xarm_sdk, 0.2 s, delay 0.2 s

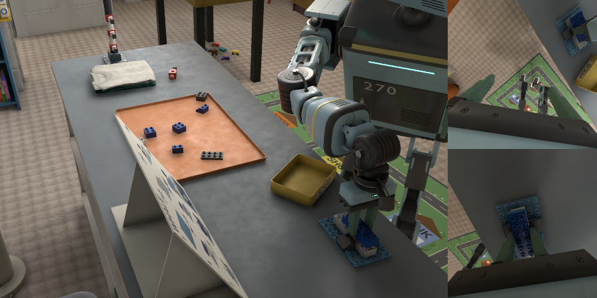R 607 32 53, 0 1 -100, 75 -67 -1, 30. L 428 204 235, 0 0 -100, 0 -100 0, 110. Base. Camera 1453 130 780, -74 -39 -55, -46 89 0
right.set_servo_cartesian([607.1, 32.2, 53.4, -179.6, -0.4, 48.3])
right.set_gripper_position(235)
left.set_servo_cartesian([428.1, 204.4, 235.2, 180.0, 0.0, 0.0])
left.set_gripper_position(850)
base.move(0.0, 0.0, 0.0)

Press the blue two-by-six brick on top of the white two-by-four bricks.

right.set_servo_cartesian([607.1, 31.7, 43.2, -179.6, -0.4, 48.3])
right.set_gripper_position(1)
base.move(-0.1, 0.0, 0.0)
